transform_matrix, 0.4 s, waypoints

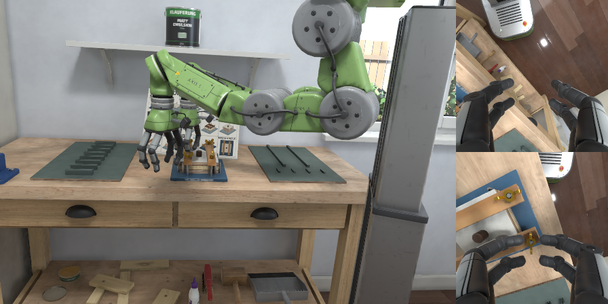R 530 -133 986, 0 0 -100, -6 100 0, 21, tips 19 -18 131, 18 19 131, -18 18 131, -18 -18 131. L 482 127 1023, 0 -1 -100, 25 97 -1, 60, tips 18 38 147, 18 -38 147, -18 -38 146, -18 38 146. Base. Camera 20 953 1323, 30 -91 -27, -94 -33 6
right matrix: -0.998 -0.065 0.002 0.530 -0.065 0.998 0.002 -0.133 -0.003 0.002 -1.000 0.986; gripper: 0.021; thumb: 0.019 -0.018 0.131; index: 0.018 0.019 0.131; middle: -0.018 0.018 0.131; ring: -0.018 -0.018 0.131
left matrix: -0.969 0.248 0.002 0.482 0.248 0.969 -0.007 0.127 -0.004 -0.007 -1.000 1.023; gripper: 0.060; thumb: 0.018 0.038 0.147; index: 0.018 -0.038 0.147; middle: -0.018 -0.038 0.146; ring: -0.018 0.038 0.146
base: 0.000 0.000 0.000

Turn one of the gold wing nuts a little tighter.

right matrix: -0.998 -0.060 0.001 0.530 -0.060 0.998 0.004 -0.134 -0.001 0.004 -1.000 0.985; thumb: 0.019 -0.019 0.130; index: 0.018 0.019 0.130; middle: -0.018 0.019 0.131; ring: -0.018 -0.018 0.130
left matrix: -0.969 0.248 0.003 0.482 0.248 0.969 -0.007 0.127 -0.005 -0.006 -1.000 1.024; index: 0.018 -0.038 0.146
